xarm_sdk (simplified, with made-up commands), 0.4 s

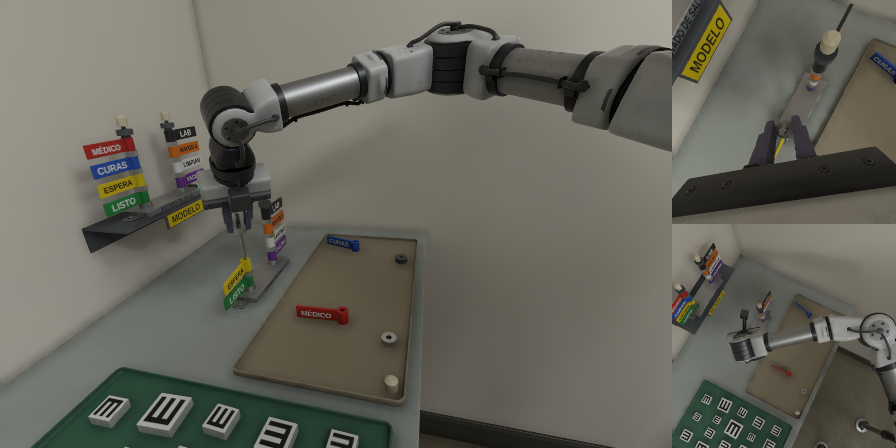R 823 259 156, 45 -11 -88, -24 -97 -1, 22. Camera 256 467 381, 73 -57 -38, -63 -78 -5
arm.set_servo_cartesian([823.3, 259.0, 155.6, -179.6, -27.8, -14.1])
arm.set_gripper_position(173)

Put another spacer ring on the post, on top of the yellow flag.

arm.set_servo_cartesian([822.8, 259.5, 116.9, -179.7, -27.9, -14.1])
arm.set_gripper_position(0)
